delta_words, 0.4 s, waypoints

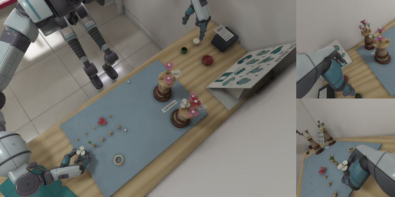R -288 904 46, 26 58 78, 94 3 -34, 0, tips 24 45 133, 28 66 136, 9 55 85. L 247 657 609, 0 100 0, -62 0 79, 68, tips 22 2 154, 21 -118 155, 9 -54 92. Base. Camera 949, 4 94 35, 100 -4 0

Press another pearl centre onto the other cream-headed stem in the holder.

R right 0t499499500i500501500m500500499 L close 1t500500500i500500500m500500500 B500500500
